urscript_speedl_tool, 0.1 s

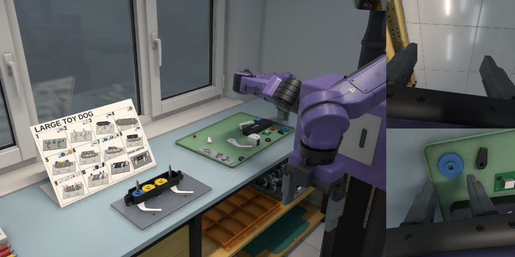R 456 686 1638, 0 100 0, -67 0 -74, 48. L 233 444 580, 0 100 0, 60 0 -80, 94. Base. Camera 1461, 0 41 91, 100 1 0

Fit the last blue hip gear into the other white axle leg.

speedl(in_tool([0.043, 0.007, 0.063, 0.00, 0.00, -0.15]), a=5) # right
rq_move(183) # right
speedl(in_tool([0.000, 0.000, 0.000, 0.00, 0.00, 0.00]), a=5) # left
rq_move(0) # left
set_base([0.000, 0.000, 0.00])
